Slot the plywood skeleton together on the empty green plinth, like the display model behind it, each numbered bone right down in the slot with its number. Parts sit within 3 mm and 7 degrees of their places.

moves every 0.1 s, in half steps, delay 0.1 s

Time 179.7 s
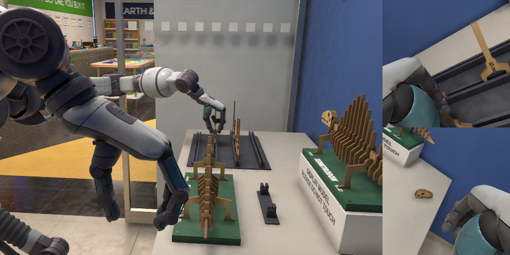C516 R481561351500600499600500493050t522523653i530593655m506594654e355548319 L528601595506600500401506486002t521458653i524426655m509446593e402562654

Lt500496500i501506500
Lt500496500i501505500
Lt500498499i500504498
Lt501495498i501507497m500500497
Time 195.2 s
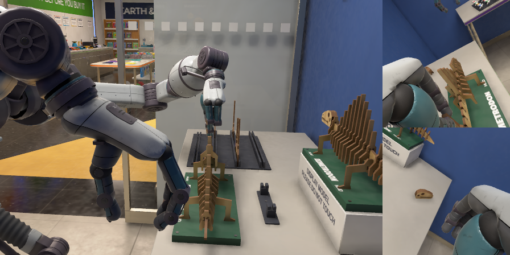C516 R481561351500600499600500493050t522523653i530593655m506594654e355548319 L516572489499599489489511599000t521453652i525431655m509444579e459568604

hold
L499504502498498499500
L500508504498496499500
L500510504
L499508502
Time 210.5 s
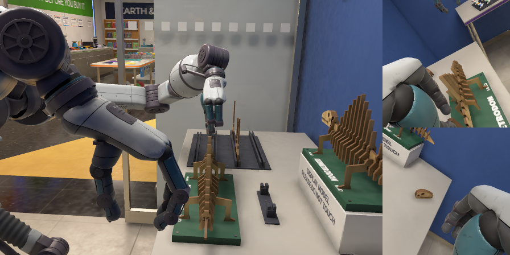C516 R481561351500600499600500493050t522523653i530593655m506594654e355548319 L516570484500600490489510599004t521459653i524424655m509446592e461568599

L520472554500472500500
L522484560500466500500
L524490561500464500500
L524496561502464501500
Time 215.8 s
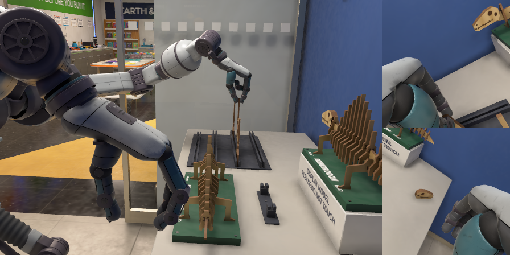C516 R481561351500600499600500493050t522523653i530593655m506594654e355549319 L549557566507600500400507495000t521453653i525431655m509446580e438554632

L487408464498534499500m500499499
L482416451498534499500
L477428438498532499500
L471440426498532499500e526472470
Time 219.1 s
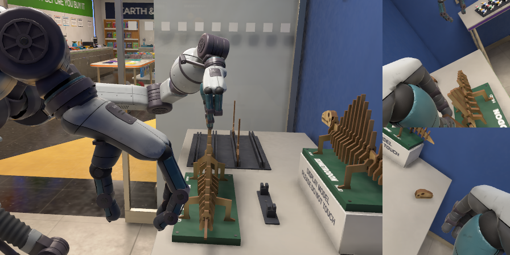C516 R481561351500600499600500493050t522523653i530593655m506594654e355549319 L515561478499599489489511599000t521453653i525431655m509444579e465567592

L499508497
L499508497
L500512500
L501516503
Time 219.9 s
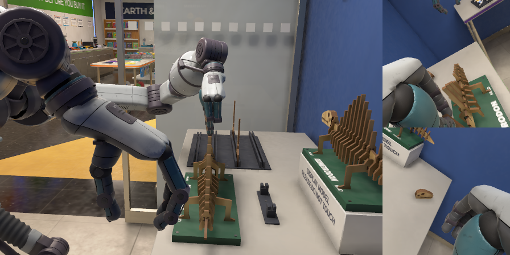C516 R481561351500600499600500493050t522523653i530593655m506594654e355549319 L515566478503600494490506599000t521453653i525431655m509444579e465568592

L500512500
L500508500
L500504500
hold
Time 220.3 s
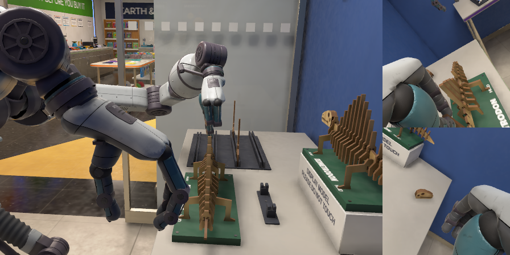C516 R481561351500600499600500493050t522523653i530593655m506594654e355549319 L515569478503600494490506599000t521453653i525431655m509444579e465569593

hold
Lt502495499i501506498
L499500497t500498500i500502500
Lt500501500i500499500
hold
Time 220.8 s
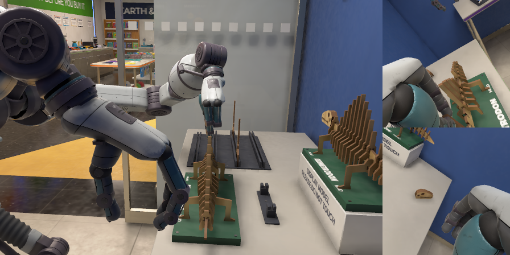C516 R481561351500600499600500493050t522523653i530593655m506594654e355549319 L515569478503600494490506599000t522453653i525431655m509444579e464570593

Li500499499
L501500498t500501500
L500498496t500503500i499497500
L500496496t500505500i499496500
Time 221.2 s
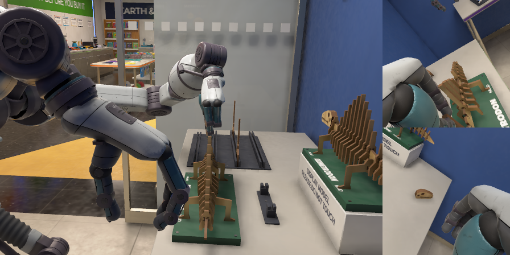C516 R481561351500600499600500493050t522523653i530593655m506594654e355549319 L515569478503600494490506599000t521455653i525430655m509444579e465570592

L499496497t500503500m500500502
L500492500i500497500m500501506
L500478500m500501505
L501462503500498500500t500501500m500501509e505470498
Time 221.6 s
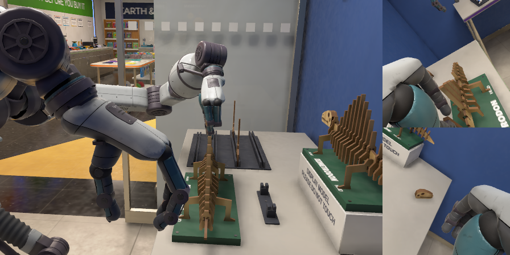C516 R481561351500600499600500493050t522523653i530593655m506594654e355549319 L515568477503600494490506599003t521458653i524426655m509445580e465569592

L505452513500492500500m500500505
L511450529500484500500m500499505
L519464541500476500500m500500503
L524478550498470499500m500500503
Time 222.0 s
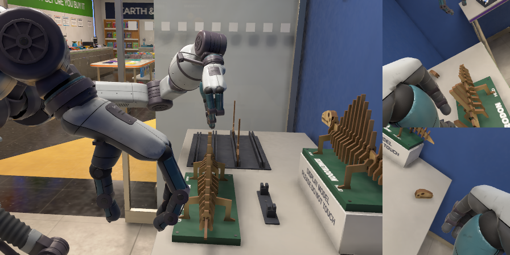C516 R481561351500600499600500493050t522523653i530593655m506594654e355549319 L516559480503600494484506599004t521459653i524425655m509446589e465563593

L525490552497466501500
L523494552500464500500m500500502
L523496552500464500500
L523498552500464500500e479486539
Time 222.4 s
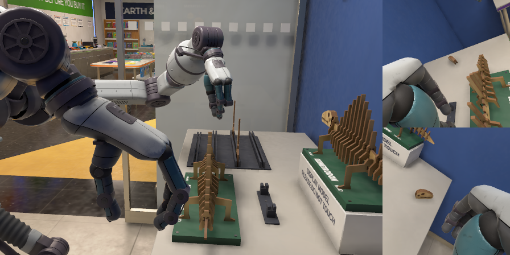C516 R481561351500600499600500493050t522523653i530593655m506594654e355549319 L521556491504600495460507592004t521459653i524425655m509446592e461561601

L523500552500464500500
L523502552500464500500
L523504552498464499500
L524504550501464498500
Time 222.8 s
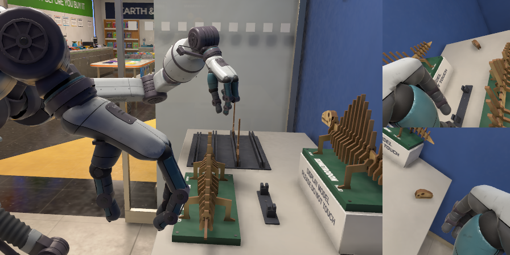C516 R481561351500600499600500493050t522523653i530593655m506594654e355549319 L526556501505600495440506580004t521459653i524425655m509446592e457559609

L524504550501466498500
L524506550500466500500
L523508552500464500500
L523508552500464500500e484490521
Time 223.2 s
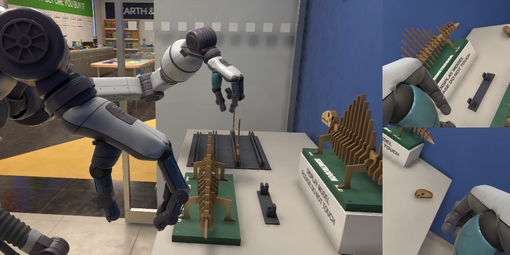C516 R481561351500600499600500493050t522523653i530593655m506594654e355549319 L531557512506600496421507561004t521459653i524425655m509446592e453559615

L523506552500464500500
L524506550501464498500
L524510550501464498500
L524512550500466500500
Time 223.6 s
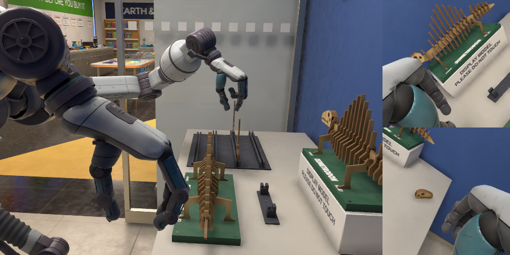C516 R481561351500600499600500493050t522523653i530593655m506594654e355549319 L537558525506600497406507534004t521459653i524425655m509446592e450557619

L524514550502466501500
L524516550502464501500
L522518549500464500500e495496507
L522522549500466500500e495494507
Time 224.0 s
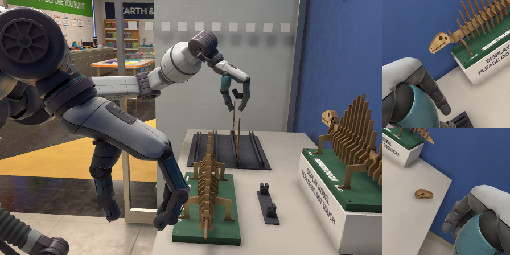C516 R481561351500600499600500493050t522523653i530593655m506594654e355549319 L542561536506600498401506508004t521459653i524425655m509446592e448558621

L523532547503472499500
L520542539503480499500
L511544524500490500500
L503538508
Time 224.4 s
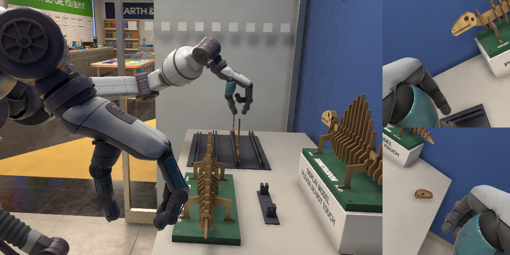C516 R481561351500600499600500493050t522523653i530593655m506594654e355549319 L547568546506600500401506487004t521459653i524425655m509446592e447559623

L500530500
L498526499
L500516500
hold
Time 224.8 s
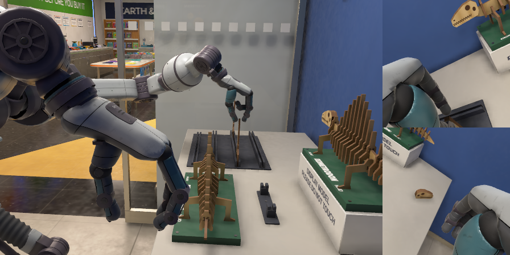C516 R481561351500600499600500493050t522523653i530593655m506594654e355549319 L547575547506600500401506486004t521459653i524425655m509446593e445562624

hold
hold
Lt500498500i500503500
L499502502t500496500i500504500
Li500504500
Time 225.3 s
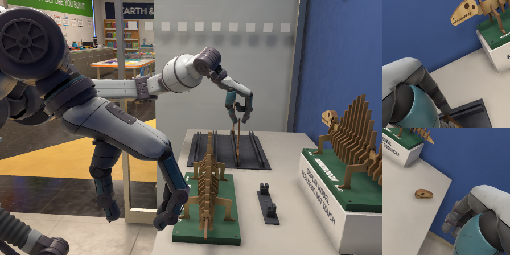C516 R481561351500600499600500493050t522523653i530593655m506594654e355549319 L547576547506600500401506486002t521458653i524426655m509446593e445563624

Lt500496500i500505500
Lt500497500i500505500
Lt500497500i500505500
Lt501500500i500502500
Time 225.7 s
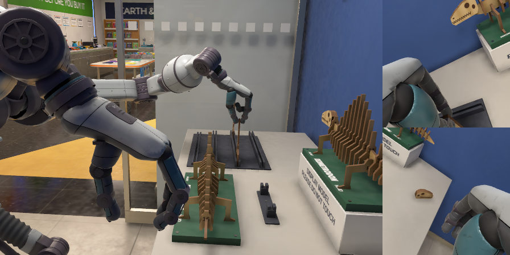C516 R481561351500600499600500493050t522523653i530593655m506594654e355549319 L547576547506600500401506486000t521455653i524430655m509446593e445563624

Lt501496499i501504498m500500499
Lt501493498i501507497m500501496
Lt501492497
L500498500t500492498i501508498m500500496
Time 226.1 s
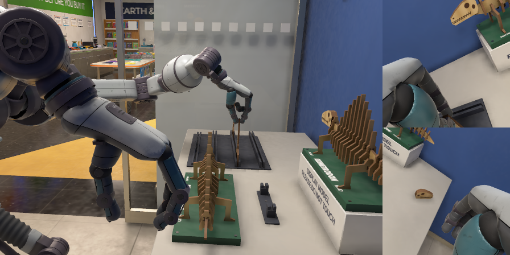C516 R481561351500600499600500493050t522523653i530593655m506594654e355549319 L547576547506600500401506486000t521454653i525432655m509446590e445563624

L500496500m500500496
L500492500t501493498m500500496
L500486500m500500496
L500478500
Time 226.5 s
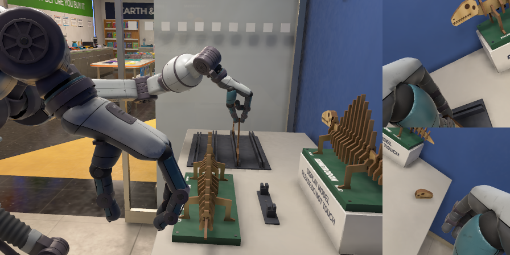C516 R481561351500600499600500493050t522523653i530593655m506594654e355549319 L547575547506600500401506486000t521454653i525432655m509446585e445563624

L500470500m500500496
L500456500e507476494
L499438497500504500500e510466491
L496418494500510500500t501492498m500499498e511462490
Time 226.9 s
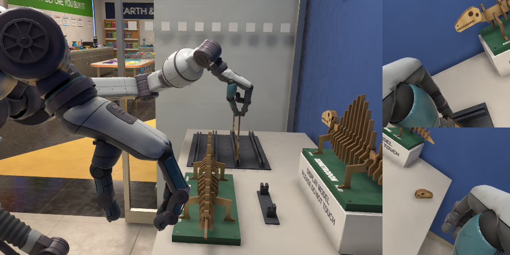C516 R481561351500600499600500493050t522523653i530593655m506594654e355549319 L547567547506600500401506487000t521454653i525432655m509446581e446560623

L496402489500520500500e512460488
L494392484500530500500e514456484
L489392476500534500500m500499499e515456480
L485394465498536499500e517454477
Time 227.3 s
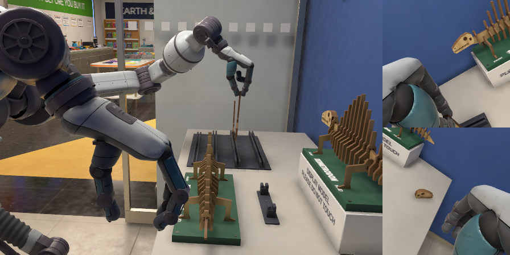C516 R481561351500600499600500493050t522523653i530593655m506594654e355548319 L546546544506600499400506504000t521454653i525432655m509445580e449551620

L481402454498538499500
L476412446500536500500
L472424435500534500500
L467438425498534499500
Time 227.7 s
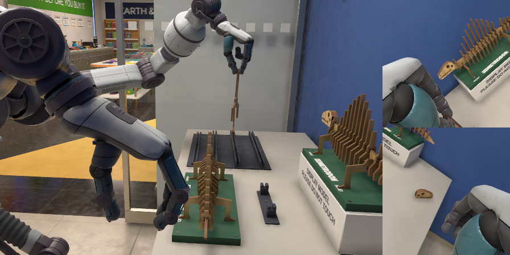C516 R481561351500600499600500493050t522523653i530593655m506594654e355548319 L542527535506600497404507528000t521454653i525432655m509444579e453542614

L462452416498536499500
L459466408499536502500e523482458
Re502504501 L458478401499536502500e523486451
L457486398498538499500e524492454
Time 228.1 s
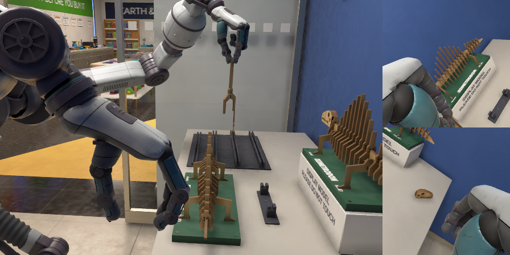C516 R481561351500600499600500493050t522523653i530593655m506594654e355548319 L534516518505600495415507552000t521454653i525432655m509444579e458537605

L457496398497538501500
L455494398497538501500
L455498398497538501500
L456498400498536499500
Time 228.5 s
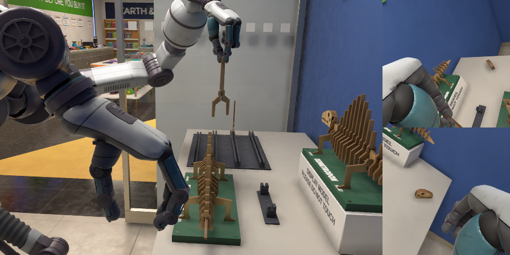C516 R481561351500600499600500493050t522523653i530593655m506594654e355548319 L523514493504600493436508576000t521454653i525432655m509444579e464536594

L458504405500534500500
L467516425499530502500
L481530454497524501500e510520476
Re503506499 L492554479497522501500e505538498
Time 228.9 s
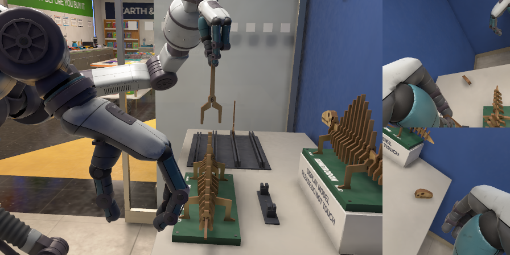C516 R481561351500600499600500493050t522523653i530593655m506594654e355548319 L515516474502600492456508589000t521454653i525432655m509444579e470537581

L497580497497528501500e503562508
L501602503499532502500e502576510
L504608502499534502500
L502610501499530502500
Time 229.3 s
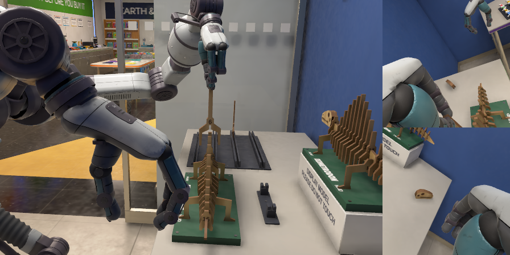C516 R481561351500600499600500493050t522523653i530593655m506594654e355549319 L514534473501600491475509597000t521454653i525432655m509444579e470549581

L500602500500522500500
L499584502500512500500
L500560500
L500534500
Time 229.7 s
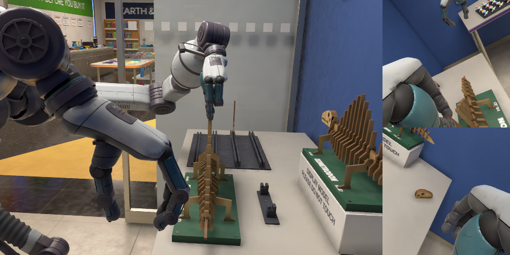C516 R481561351500600499600500493050t522523653i530593655m506594654e355549319 L515553473500600491489509599000t521454653i525432655m509444579e469565583

L500514500
L500504500
hold
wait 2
L500504500e497498507
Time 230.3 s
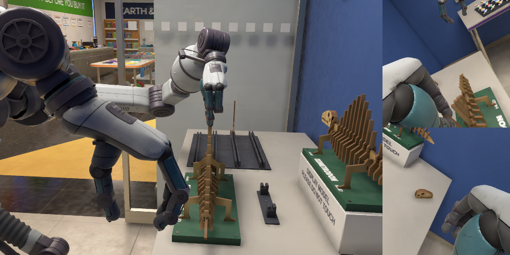C516 R481561351500600499600500493050t522523653i530593655m506594654e355549319 L515557473499600491489509599000t521454653i525432655m509444579e468568584

L500510500497498501500
L501514503
L502520501
L500520500
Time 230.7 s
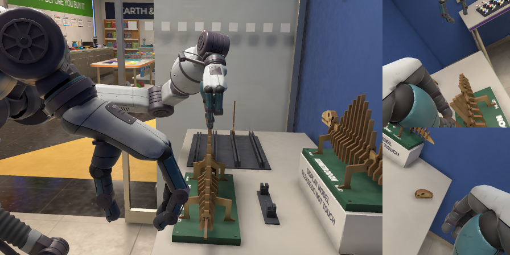C516 R481561351500600499600500493050t522523653i530593655m506594654e355549319 L515560473499599490488510599000t521454653i525432655m509444579e468569585

L500520500
L500516500
L500514500
L500512500
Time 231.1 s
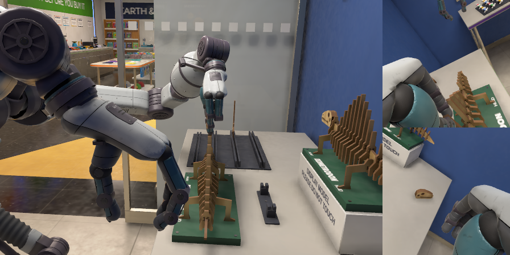C516 R481561351500600499600500493050t522523653i530593655m506594654e355549319 L515564473499599490488510599000t521454653i525432655m509444579e467571586

L500510500
hold
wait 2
Lt501496499i501504499
L501500498t500501500i500501500
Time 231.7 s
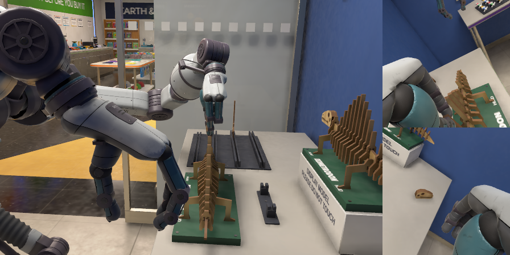C516 R481561351500600499600500493050t522523653i530593655m506594654e355549319 L515565473499599490488510599000t521454653i525432655m509444579e467572586

Li500499500
Lt500501500
L499500497i500499500
L499498497t500501500i500499500
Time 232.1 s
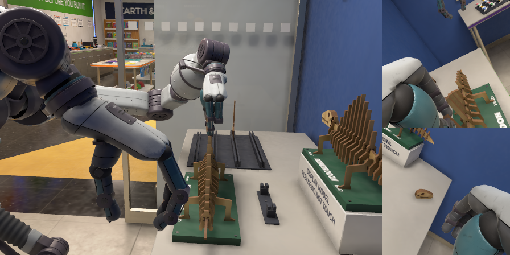C516 R481561351500600499600500493050t522523653i530593655m506594654e355549319 L515565473499599490488510599000t521455653i524431655m509444579e467572586

L500498496t500505500i499494500m500500501
L500496496t500506500i499493499m500499504
L499496497t500504500i499495500m500500506
L500492500t501500500i500498500m500501510
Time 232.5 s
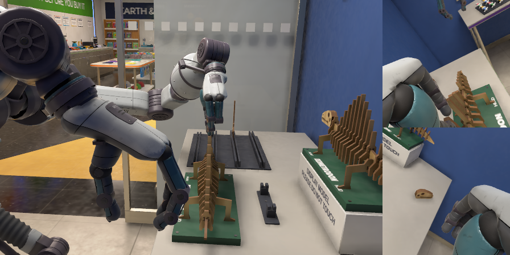C516 R481561351500600499600500493050t522523653i530593655m506594654e355549319 L515565472499599490488510599005t521460653i524425655m509444581e467572585

L500478500
L500462504t500499500m500499504
L505458524500496500500m500500503
L511464549500494500500m500501503
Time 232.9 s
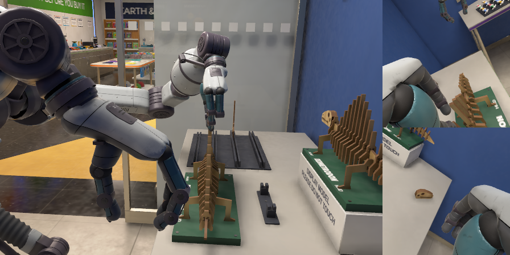C516 R481561351500600499600500493050t522523653i530593655m506594654e355549319 L515559473499599490488510599004t521459653i524424655m509445590e468570585

L520476579500486500500e480484555
L526486601500478500500e470488574
L526494610500470500500
L524498609502466501500
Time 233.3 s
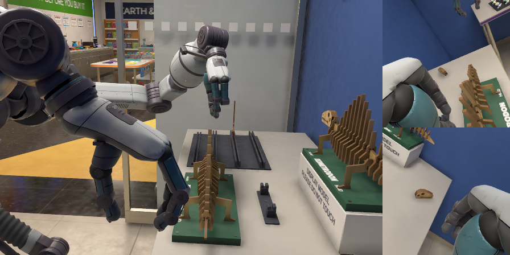C516 R481561351500600499600500493050t522523653i530593655m506594654e355549319 L519554491501599490475510596004t521460653i524424655m509446593e464566595

L525500607502464501500
L526502605502464501500
L527506608502464501500e453494569
L527506608502466501500e451492566
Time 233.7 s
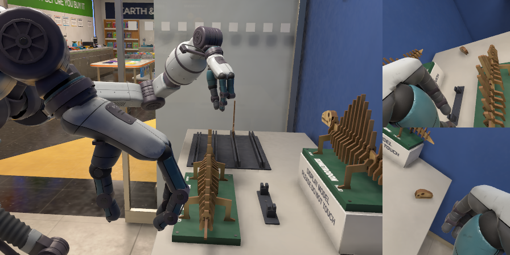C516 R481561351500600499600500493050t522523653i530593655m506594654e355549319 L525555514502600491450509586004t521460653i524424655m509446593e455567611

L527506608500466500500e451494562
L526508605503464499500
L526506605503464499500
L526506605502464501500
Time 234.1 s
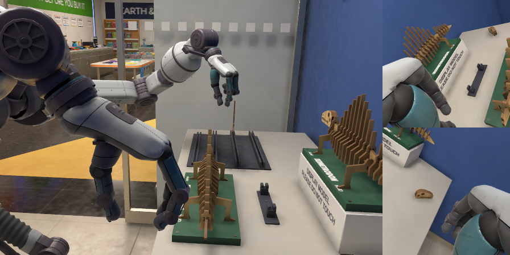C516 R481561351500600499600500493050t522523653i530593655m506594654e355549319 L531556537504600492429508570004t521460653i524424655m509446593e444565625

L527508608502464501500
L527508608503466499500e459492539
L528508606503466499500e460488537
L526508605503464499500e461490533
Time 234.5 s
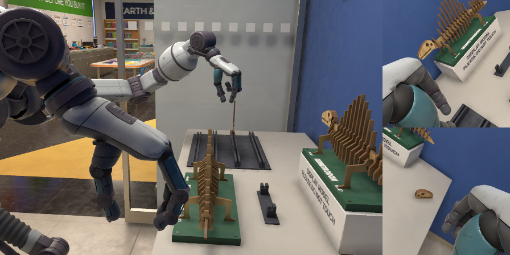C516 R481561351500600499600500493050t522523653i530593655m506594654e355549319 L537558561505600494413508549004t521460653i524424655m509446593e435565634

L525508607502464501500e469492526
L525508607502464501500e470492524
L527510608503464499500
L528510606503464499500
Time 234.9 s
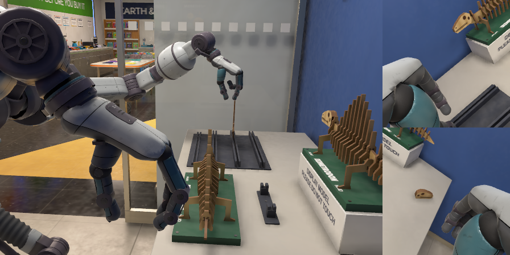C516 R481561351500600499600500493050t522523653i530593655m506594654e355549319 L542560584506600496403506524004t521460653i524424655m509446593e428563640

L528510606503464499500
L527512603503464499500
L526514605503468499500e490492509
L527518603503472499500e490490509
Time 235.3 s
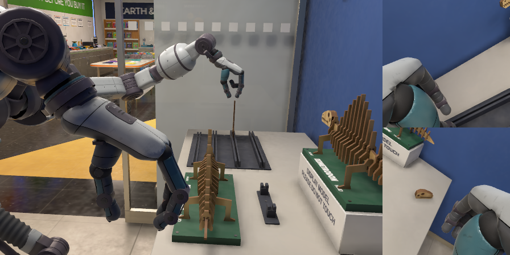C516 R481561351500600499600500493050t522523653i530593655m506594654e355549319 L548562607506600498400506498004t521460653i524424655m509446593e424562642

L523522593503480499500e493498506
L520526574503490499500e494502504
L514530543e494504504
L505532518e494510504
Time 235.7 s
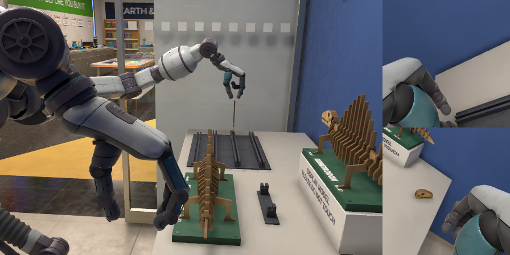C516 R481561351500600499600500493050t522523653i530593655m506594654e355549319 L552566625506600500401506486004t521459653i524424655m509446593e422561644

L499532502
L498526499
L500516500
L500508500
